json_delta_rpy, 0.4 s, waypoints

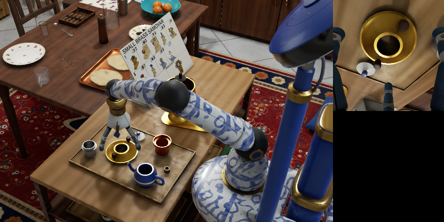R 554 47 80, 0 0 -100, 100 0 0, 142, tips 0 -81 147, 71 41 147, -70 40 147. Base. Camera -138 959 1209, 36 -67 -65, -88 -48 0

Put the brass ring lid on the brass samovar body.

{"arm": {"position": {"x": -0.9, "y": -0.5, "z": -58.6}, "thumb": {"thumb_x": 0.0, "thumb_y": 0.6, "thumb_z": -0.1}, "index": {"index_x": -0.1, "index_y": -0.1, "index_z": 0.1}, "middle": {"middle_x": -0.2, "middle_y": 0.7, "middle_z": -0.1}}, "base": {"forward": -0.1, "left": 0.1, "turn_left": 0.0}}
